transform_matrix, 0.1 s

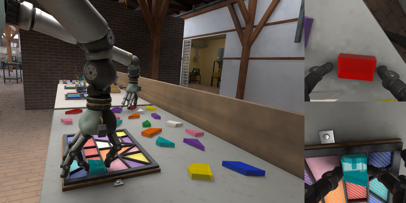R 535 -168 37, -3 -2 -100, -93 -37 4, 33, tips 0 -27 145, 23 78 145, 0 24 146, -23 78 145. L 590 609 21, -2 -4 -100, 37 93 -5, 71, tips 0 45 145, 23 -101 131, 0 -43 147, -23 -101 131. Base. Camera 642 -643 298, 6 98 -19, 100 -5 5
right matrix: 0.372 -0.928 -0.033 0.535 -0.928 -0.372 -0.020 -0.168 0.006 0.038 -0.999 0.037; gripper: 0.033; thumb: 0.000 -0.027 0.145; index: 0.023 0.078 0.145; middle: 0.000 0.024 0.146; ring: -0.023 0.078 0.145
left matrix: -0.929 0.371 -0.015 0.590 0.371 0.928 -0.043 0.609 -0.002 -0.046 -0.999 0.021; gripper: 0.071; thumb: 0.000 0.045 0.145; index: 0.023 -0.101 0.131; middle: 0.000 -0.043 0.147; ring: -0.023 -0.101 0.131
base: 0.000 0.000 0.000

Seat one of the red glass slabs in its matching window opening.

right matrix: 0.372 -0.928 -0.033 0.535 -0.928 -0.371 -0.020 -0.169 0.006 0.038 -0.999 0.036; gripper: 0.034; thumb: 0.000 -0.028 0.145; middle: 0.000 0.025 0.146
left matrix: -0.929 0.370 -0.013 0.589 0.370 0.928 -0.043 0.608 -0.004 -0.044 -0.999 0.018; gripper: 0.054; thumb: 0.000 0.035 0.145; index: 0.023 -0.103 0.129; middle: 0.000 -0.034 0.147; ring: -0.023 -0.103 0.129
